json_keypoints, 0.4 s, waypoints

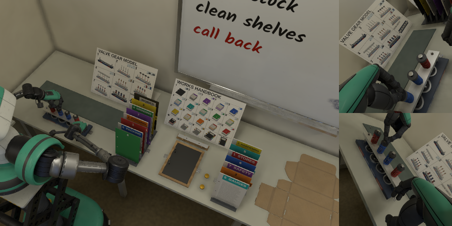R 355 -61 102, 1 1 -100, 87 50 1, 40, tips 15 19 125, 24 74 126, 7 74 125, -10 41 65, -22 39 59. L 449 137 138, 1 0 -100, -86 51 -1, 0, tips 15 -40 124, 23 -50 125, 7 -49 124, -10 -41 60, -22 -41 54. Base. Camera -294 -872 1576, 55 23 -80, 42 -91 3
{"right": {"points": [353.8, -61.8, 222.2, 328.4, -76.1, 101.9, 380.6, -46.2, 102.4], "thumb": [15.3, 19.3, 124.5], "index": [23.8, 74.3, 125.7], "middle": [6.7, 74.5, 125.1], "ring": [-10.0, 40.7, 65.5], "little": [-21.6, 39.0, 59.5]}, "left": {"points": [448.1, 136.6, 257.7, 440.6, 141.9, 137.6, 457.8, 131.7, 137.8], "thumb": [15.1, -40.3, 124.0], "index": [23.2, -49.9, 125.2], "middle": [6.5, -48.6, 124.0], "ring": [-10.3, -41.3, 59.6], "little": [-21.5, -40.5, 54.1]}, "base": [0.0, 0.0, 0.000]}

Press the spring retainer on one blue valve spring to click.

{"right": {"points": [354.0, -61.8, 221.9, 328.6, -76.1, 101.7, 380.7, -46.2, 102.2], "thumb": [15.5, 19.5, 124.5], "index": [24.3, 74.4, 125.7], "middle": [6.6, 73.6, 125.0], "ring": [-10.1, 40.7, 65.2], "little": [-20.9, 38.8, 58.8]}, "left": {"points": [447.6, 137.1, 244.1, 439.5, 142.6, 124.1, 456.7, 132.4, 124.1], "thumb": [16.0, -49.1, 121.5], "index": [22.2, -46.2, 124.1], "middle": [5.4, -46.3, 123.6], "ring": [-10.3, -42.3, 58.0], "little": [-21.5, -41.0, 52.7]}, "base": [0.0, 0.2, 0.000]}
